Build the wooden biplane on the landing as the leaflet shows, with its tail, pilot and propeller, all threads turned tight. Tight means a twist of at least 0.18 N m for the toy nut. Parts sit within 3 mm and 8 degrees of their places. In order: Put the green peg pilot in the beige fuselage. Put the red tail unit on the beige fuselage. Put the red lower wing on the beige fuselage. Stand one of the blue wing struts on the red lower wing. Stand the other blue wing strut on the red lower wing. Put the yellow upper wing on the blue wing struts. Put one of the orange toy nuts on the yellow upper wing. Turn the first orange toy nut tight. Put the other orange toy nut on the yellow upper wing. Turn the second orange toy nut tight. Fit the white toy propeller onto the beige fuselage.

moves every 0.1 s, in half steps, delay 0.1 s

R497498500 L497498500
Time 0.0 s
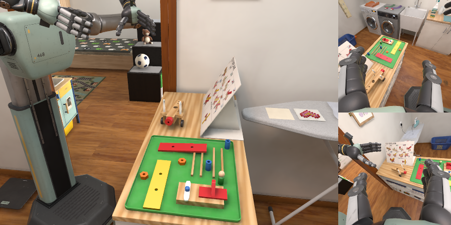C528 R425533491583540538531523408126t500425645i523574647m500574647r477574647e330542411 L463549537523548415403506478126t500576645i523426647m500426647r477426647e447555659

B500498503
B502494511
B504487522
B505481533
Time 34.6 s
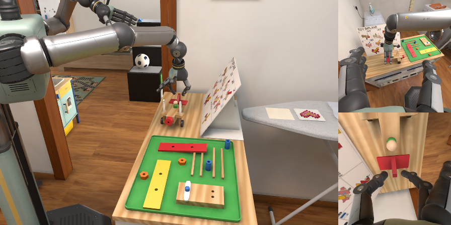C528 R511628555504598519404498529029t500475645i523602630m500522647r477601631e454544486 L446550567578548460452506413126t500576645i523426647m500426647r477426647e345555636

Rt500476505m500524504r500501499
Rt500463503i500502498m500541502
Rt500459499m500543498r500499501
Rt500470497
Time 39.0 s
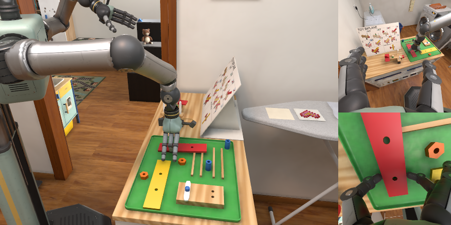C528 R504656475508599493476496403052t500464636i523601630m500533637r477599633e468543425 L446549566578548460452506413126t500576645i523426647m500426647r477426647e344555636

Rt500506501i500495504m500488499r500498502
Rt500509500i500494505m500481495r500494505
R497502497i500494505m500483495r500494505
Rt500511497i500494505m500484493r500494505
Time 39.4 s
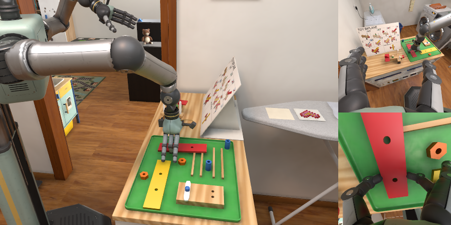C528 R504657475508599494476496403049t500465634i523598633m500532637r477600632e469544425 L446549566578548460452506413126t500576645i523426647m500426647r477426647e344555636

R497502497t500511496i500493505r500494505
Ri500493505
R499498499i500493504r500492506
Ri500493504r500491506
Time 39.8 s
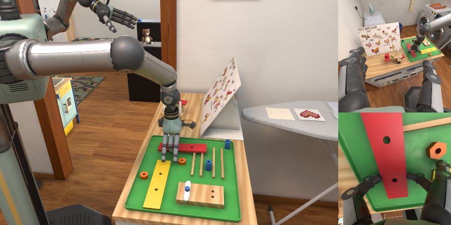C528 R504657475508599493476495403049t500465634i523591638m500531636r477598634e469544426 L446550566578548460452506413126t500576645i523426647m500426647r477426647e344555636

R499496499i500493504r500492506
Ri500493504
R499496499
hold
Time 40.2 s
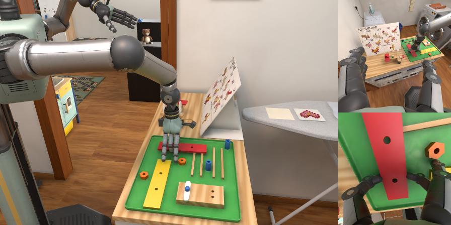C528 R504657475508599493476495403049t500465633i523583643m500531635r477594636e469543426 L446549566578548460452506413126t500576645i523426647m500426647r477426647e344555636

R497496500
R497496500
R499496499
R500496497
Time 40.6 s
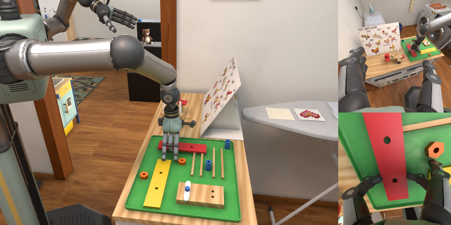C528 R503656475508599493476495403049t500465633i523580644m500531635r477592638e469543425 L446549566578548460452506413126t500576645i523426647m500426647r477426647e344555636

R499492499
R499480499
R499464499
R500456497
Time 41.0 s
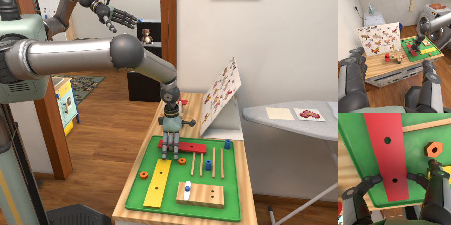C528 R503654475508599493476496403049t500465633i523580645m500531635r477590640e468542425 L446550566578548460452506413126t500576645i523426647m500426647r477426647e344555636

R497458497
R499474499
hold
R499498499
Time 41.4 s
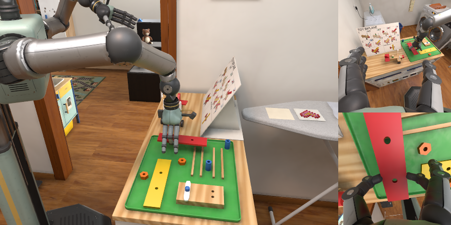C528 R503646475508599494476496403049t500465633i523580645m500531635r477589640e467537423 L445549566578548460452506413126t500576645i523426647m500426647r477426647e344555636

hold
R497496500501500499500
R493482510505500493500
R486464524506502486500
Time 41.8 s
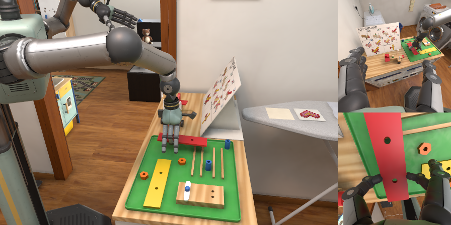C528 R503646475508599494476496403049t500465633i523580645m500531635r477589640e467537423 L446550566578548460452506413126t500576645i523426647m500426647r477426647e344555636

R480446537509502481500
R474434549514502479500
R471428554513504482500
R471430560510504488500e494460520
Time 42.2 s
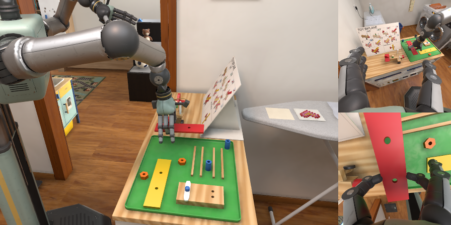C528 R500636484521598501475507403049t500465633i523580645m500531635r477589640e466532419 L446549566578548460452506413126t500576645i523426647m500426647r477426647e344555636

R469434567506504497500
R469440572503506506500t500510498i500499500m500484494
R470450577498508513500
R470462577492506518500
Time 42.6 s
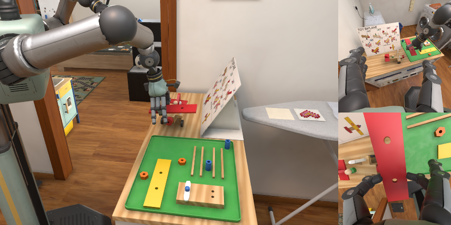C528 R494621499525597505471513405049t500465633i523580645m500531635r477589640e465524427 L446549566578548460452506413126t500576645i523426647m500426647r477426647e344555636

R470478571488506519500i500499500e493486604
R475494561488506517500e485482607
R483506546490504512500e484492589
R489510529491502508500
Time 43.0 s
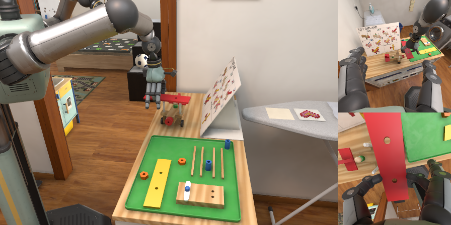C528 R488617514513599497465501406049t500465634i523578645m500531635r477589640e463520448 L446550567578548460452506413126t500576645i523426647m500426647r477426647e345555636

R494508511496502504500
hold
hold
hold
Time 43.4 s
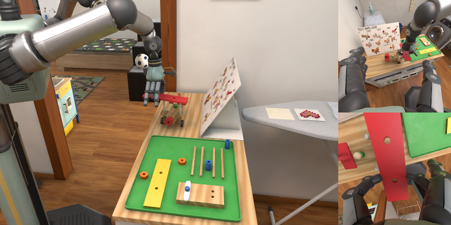C528 R487618519509599492463496407049t500465634i523578645m500531635r477589640e462521456 L446550567578548460452506413126t500576645i523426647m500426647r477426647e345556636

hold
hold
R500498500
R503498500
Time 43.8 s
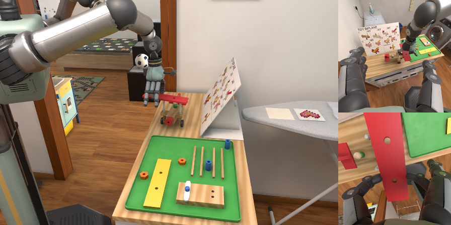C528 R487618519509599493464496407049t500465634i523578645m500531635r477589640e462521456 L445549567578548460452506413126t500576645i523426647m500426647r477426647e345556636

hold
hold
hold
R509508513
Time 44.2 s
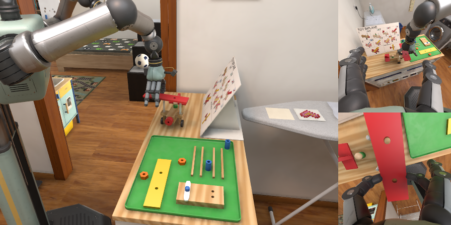C528 R488618519509599493464496407049t500465634i523578645m500531635r477589640e462521457 L446550567578548460452506413126t500576645i523426647m500426647r477426647e345556636

R522518529500502497500
R527522538500502494500
R527524538
R517524525502500496500
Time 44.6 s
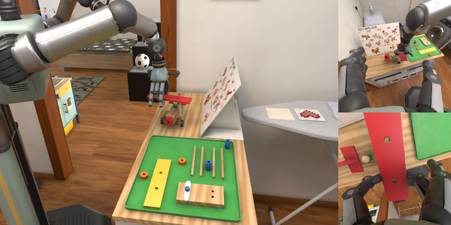C528 R493622526511599492463497407049t500465634i523578645m500531635r477589640e461524464 L446550567578548460452506413126t500576645i523426647m500426647r477426647e345556636

R507522510
R503512500
hold
R497498497
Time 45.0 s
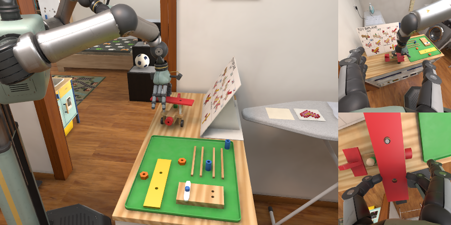C528 R495626529512599493463498407049t500465634i523578645m500531635r477589640e460528468 L446550566578548460452506413126t500576645i523426647m500426647r477426647e345556636

hold
hold
R497496497
R497496497500500497500
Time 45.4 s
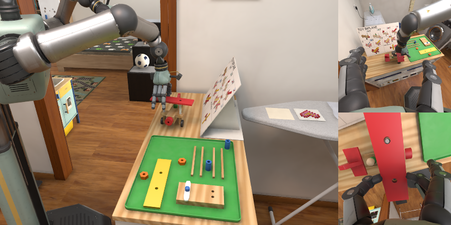C528 R495626529512599493463498407049t500465634i523578645m500531635r477589640e460528468 L446550567578548460452506413126t500576645i523426647m500426647r477426647e345556636

R497500497
R497506497
R497510497
R499510496
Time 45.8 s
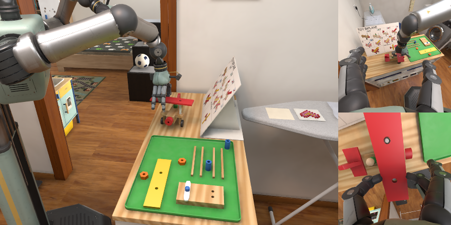C528 R494627529513599493463498407049t500465634i523578645m500531635r477589640e460528468 L445549567578548460452506413126t500576645i523426647m500426647r477426647e345556636

R499510496
R497508497
R497508497
R497510497
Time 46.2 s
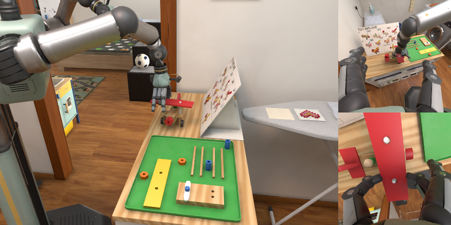C528 R494629529513599493463498407049t500465634i523578645m500531635r477589640e461530468 L446550567578548460452506413126t500576645i523426647m500426647r477426647e345556636

R497508497
R500498497
hold
hold
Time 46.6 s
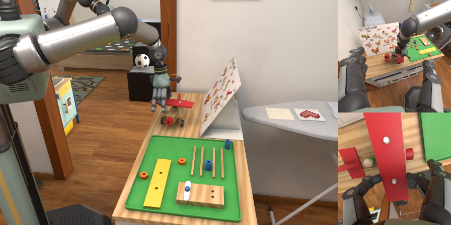C528 R495630529514599493463499407049t500465634i523578645m500531635r477589640e461530469 L445550567578548460452506413126t500576645i523426647m500426647r477426647e345556636

R497498497
hold
hold
hold
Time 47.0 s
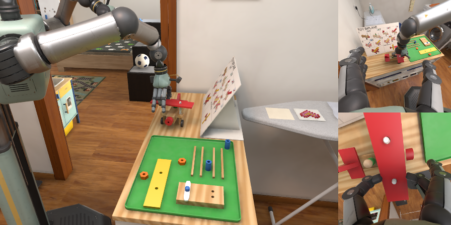C528 R495630529513599493463498407049t500464634i523578645m500531635r477589640e461530469 L446550567578548460452506413126t500576645i523426647m500426647r477426647e345556636

R497500497
R497504497
R497504497
R497504497500502500500
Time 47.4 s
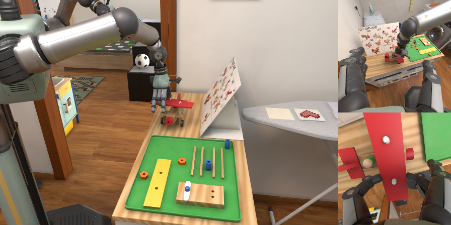C528 R494631529513599493463498407049t500464634i523578645m500531635r477589640e461531469 L446550567578548460452506413126t500576645i523426647m500426647r477426647e345556636

R497504497
R499504496
R500504497
R500504497
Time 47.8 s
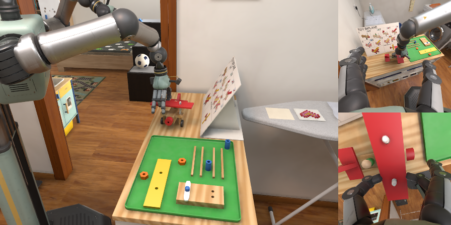C528 R494632529513599493462498407049t500464634i523578645m500531635r477589640e461531469 L446550567578548460452506413126t500576645i523426647m500426647r477426647e345556636

R497504497
R497504497
R499504496
R500504497
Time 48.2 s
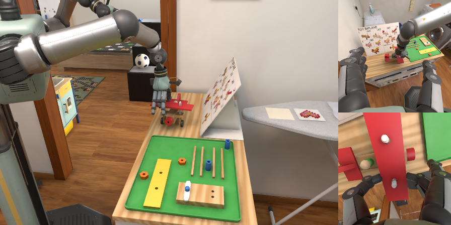C528 R494633529513599493462498407049t500464634i523578645m500531635r477589640e461532469 L446550567578548460452506413126t500576645i523426647m500426647r477426647e345556636

R500504497
R497504497
R497504497
R497504497
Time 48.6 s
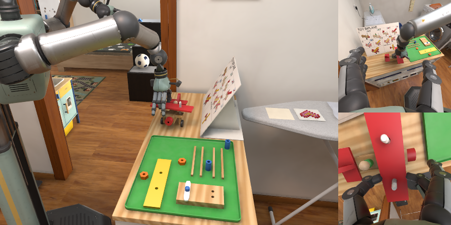C528 R494635529513599493462498407049t500464634i523578645m500531635r477589640e461533469 L446550567578548460452506413126t500576645i523426647m500426647r477426647e345556636

R497504497
R497504497
R499504496
R499504496
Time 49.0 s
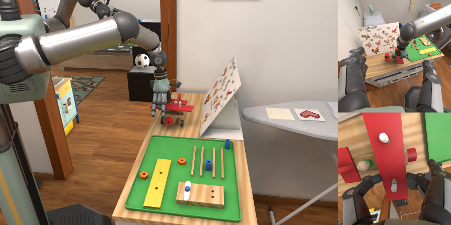C528 R494636529513599493462498407049t500464634i523578645m500531635r477589640e461534470 L446550567578548460452506413126t500576645i523426647m500426647r477426647e345556636

R497504497
R497504497
R500504497
R499504499
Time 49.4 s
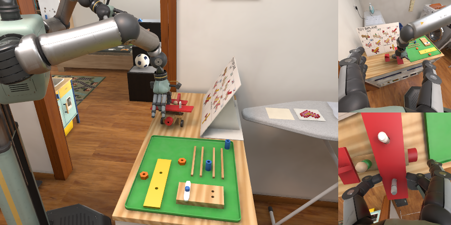C528 R494637529513599493462498407049t500464634i523578645m500531635r477589640e462535470 L446550567578548460452506413126t500576645i523426647m500426647r477426647e345556636

R497504497
R497504497
R499504496
R497504497
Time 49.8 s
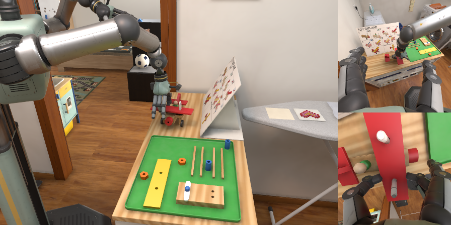C528 R494639529513599493462498407049t500464634i523578645m500531635r477589640e462536470 L446550567578548460452506413126t500576645i523426647m500426647r477426647e345556636

R497504497t500511497m500486496
R499504499
R500504497
R499504496
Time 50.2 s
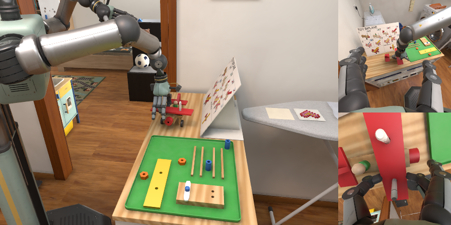C528 R494640529513599493462498407049t500465634i523578645m500531635r477589640e462536470 L446550567578548460452506413126t500576645i523426647m500426647r477426647e345556636

R499504496
R497504497
R497504497
R497504497
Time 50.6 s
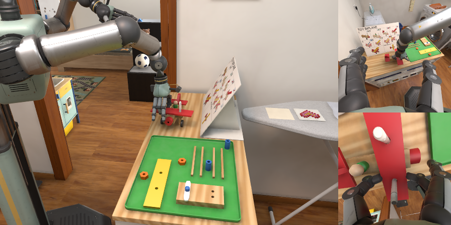C528 R494641529513599493462498407049t500465634i523578645m500531635r477589640e462537470 L446550567578548460452506413126t500576645i523426647m500426647r477426647e345556636

R499504496
R499504496
R499504496
R499504496
hold
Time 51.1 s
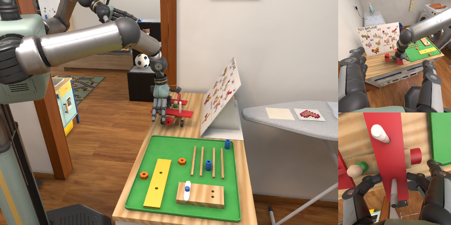C528 R494642529513599493462499407049t500465634i523578645m500531635r477589640e462538470 L445549567578548460452506413126t500576645i523426647m500426647r477426647e345556636

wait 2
R499500496
R496500496
R496500496
R499498499
hold
R500496497
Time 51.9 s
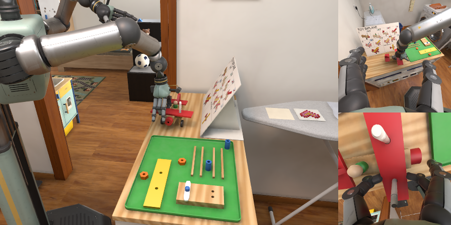C528 R494642529513599493462498407049t500465634i523578645m500531635r477589640e462538470 L446550567578548460452506413126t500576645i523426647m500426647r477426647e345556636

hold
R500500497
R499504496
R499504496
R497504497
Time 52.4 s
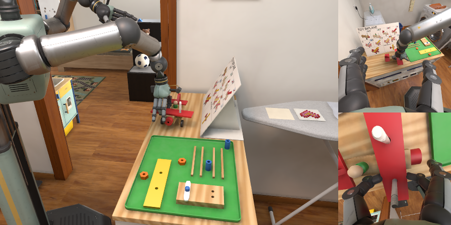C528 R495642529513599493462498407049t500465634i523578645m500531635r477589640e462538470 L445549567578548460452506413126t500576645i523426647m500426647r477426647e345556636

R499504499
R499502496
R499500493
hold
R495498494
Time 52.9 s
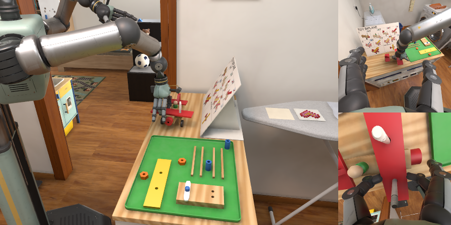C528 R495642528513599493462498407049t500465634i523578645m500531635r477589640e462538470 L445550567578548460452506413126t500576645i523426647m500426647r477426647e345556636

hold
hold
R496496496
R494498497
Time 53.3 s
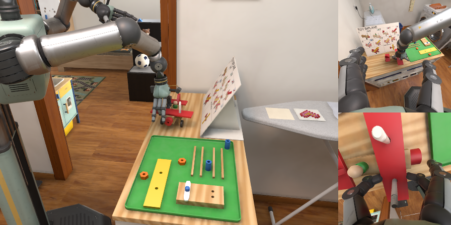C528 R494642528513599493462498407049t500465634i523578645m500531635r477589640e462538470 L446550567578548460452506413126t500576645i523426647m500426647r477426647e345556636

R496500498
R497502497
R497504497
hold
R499504499
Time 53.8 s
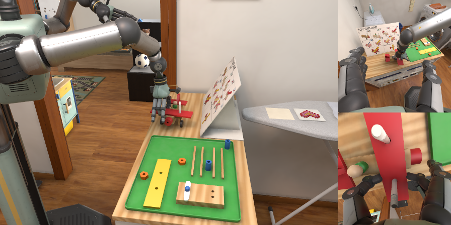C528 R494642528513599493462499407049t500465634i523578645m500531635r477589640e462538470 L445549567578548460452506413126t500576645i523426647m500426647r477426647e345556636

R499504501
R497500503
R497500500
R497502497
R499504496
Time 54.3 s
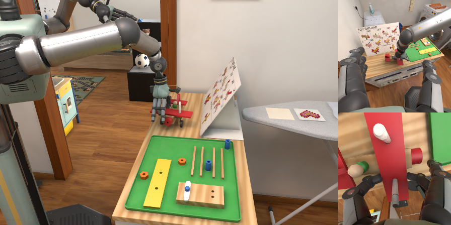C528 R494642528513599493462498407049t500466633i523578645m500532635r477589640e462538470 L446550567578548460452506413126t500576645i523426647m500426647r477426647e345556636

hold
R497506497
R499504499
R500502500
hold
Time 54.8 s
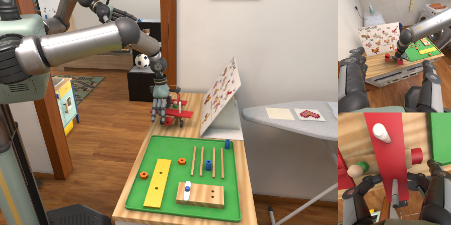C528 R494642528513599493462498407049t500466633i523578645m500532635r477589640e462538470 L445549566578548460452506413126t500576645i523426647m500426647r477426647e345556636

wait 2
R499504496
hold
R500502500
R501500499
hold
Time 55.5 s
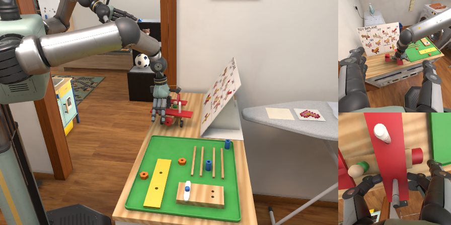C528 R494642529513599493462498407049t500466633i523578645m500532635r477589640e462538471 L445549567578548460452506413126t500576645i523426647m500426647r477426647e345556636

R500502497
R500504497
R500506497
R500504497
R503502497
hold
Rt500509498m500483495
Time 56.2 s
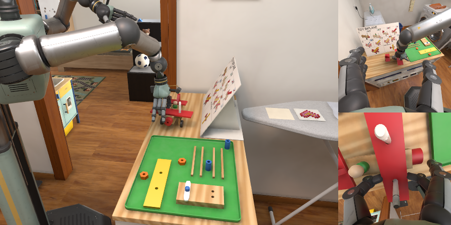C528 R494642529513599493462498407049t500466633i523578645m500532635r477589640e462539471 L445549567578548460452506413126t500576645i523426647m500426647r477426647e345556636

R500502497
R499504496
hold
R502502496
R503500497
R502500496
R499502496
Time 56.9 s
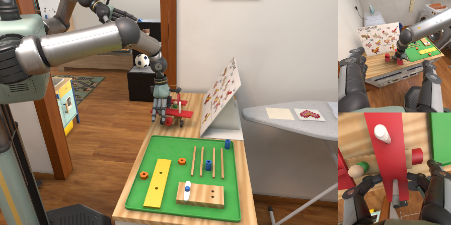C528 R494642529513599493462498407049t500466633i523578645m500532635r477589640e462538471 L445550567578548460452506413126t500576645i523426647m500426647r477426647e345556636

R500504497
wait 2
R503502494
hold
R503502494
R502498493
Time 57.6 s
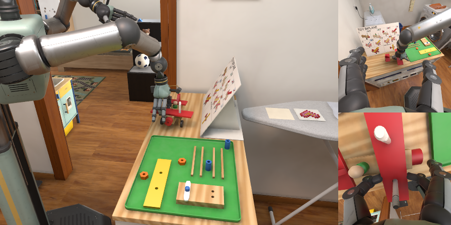C528 R495642528513599493462498407049t500466633i523578645m500532634r477589640e462538470 L445550567578548460452506413126t500576645i523426647m500426647r477426647e345556636

R500498492
R499500493
R496498496
R494498497
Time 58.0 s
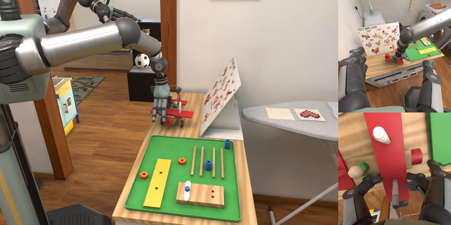C528 R495642528513599493462498407049t500465634i523578645m500532635r477589640e462538470 L446550567578548460452506413126t500576645i523426647m500426647r477426647e345556636

R494500500
R494502500
hold
R497504500
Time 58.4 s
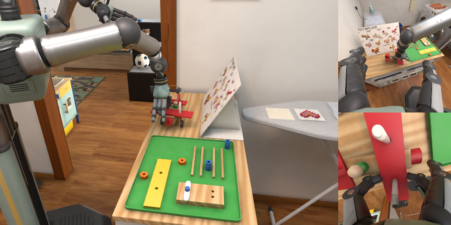C528 R494642528513599493462498407049t500465634i523578645m500532635r477589640e462538470 L446549566578548460452506413126t500576645i523426647m500426647r477426647e345556636

hold
R496500498
R493498501
R496500501
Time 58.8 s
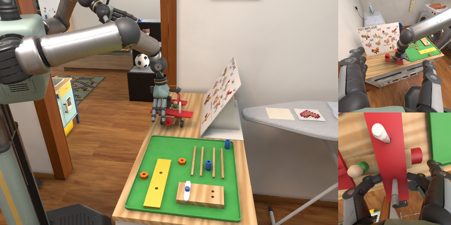C528 R494642528513599493462498407049t500466634i523578645m500532635r477589640e462538470 L445549566578548460452506413126t500576645i523426647m500426647r477426647e345556636

R497500503
R497498503
hold
R499502499
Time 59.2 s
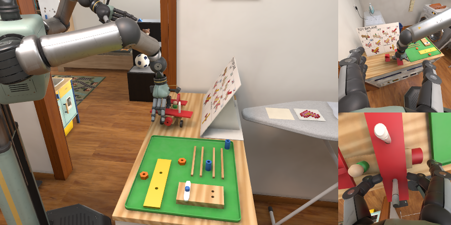C528 R494642529513599493462498407049t500466634i523578645m500532635r477589640e462538471 L446549566578548460452506413126t500576645i523426647m500426647r477426647e345556636

hold
R500502497
R500504497
R500502497
R503500497
R504500499
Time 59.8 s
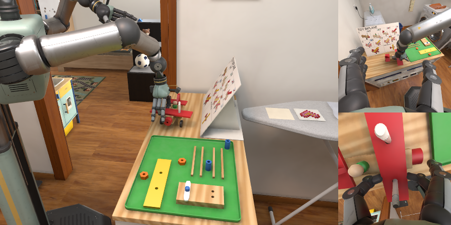C528 R494642529513599493462498407049t500466633i523578645m500532635r477589640e462539471 L445549567578548460452506413126t500576645i523426647m500426647r477426647e345556636

R504498499
R503498497
R504498496
R503496494
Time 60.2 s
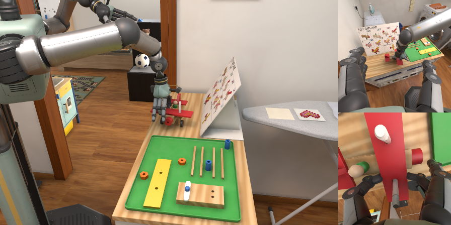C528 R495642529513599493462498407049t500466634i523578645m500532635r477589640e462539471 L446550567578548460452506413126t500576645i523426647m500426647r477426647e345556636

R500496494
R497500494
R497504494
R499504496
